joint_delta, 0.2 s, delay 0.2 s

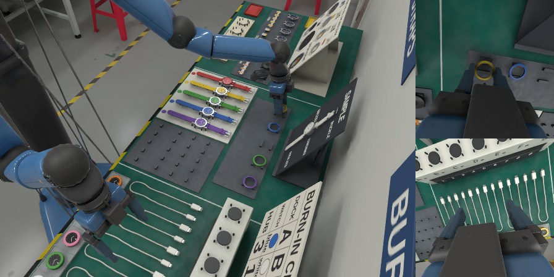R joints 2 10 122 0 -110 0, 528 -227 191, 38 0 -92, -2 -100 0, 94. L joints 27 41 45 6 -74 -24, 653 481 37, 24 2 -97, 6 -100 0, 43. Torso joints 702. Camera 796 -383 858, -29 56 -78, 88 48 2

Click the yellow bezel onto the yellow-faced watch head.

L536339804506353479490
